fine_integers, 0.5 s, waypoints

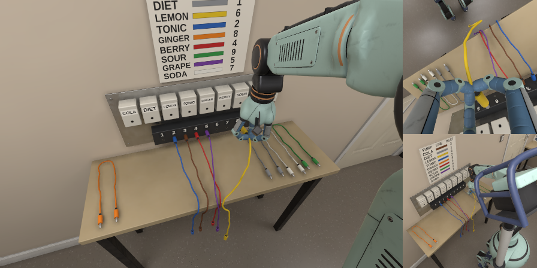R 399 -68 1105, 2 2 -100, 87 49 2, 0, tips 0 1 131, 10 7 131, -9 5 131. Base. Camera 52 187 1515, 69 -20 -69, -28 -96 0
39921,-6767,110468,15780,27104,335,0,0,57,13094,972,728,13104,-884,470,13066,0,0,0

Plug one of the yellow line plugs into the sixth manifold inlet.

51900,-6716,93973,15207,26140,1058,1474,0,1748,11465,-1310,-731,10851,1292,-719,10969,6,1,0
